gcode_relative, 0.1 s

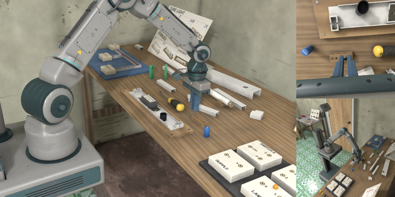R 609 24 914, 0 0 -100, 2 100 0, 8. Base. Camera -136 -902 1528, 45 78 -44, 87 -50 1

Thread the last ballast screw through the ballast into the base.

G91 G1 X-6.2 Y11.0 Z10.9 A0.0 B-0.1 C2.6 S7.3
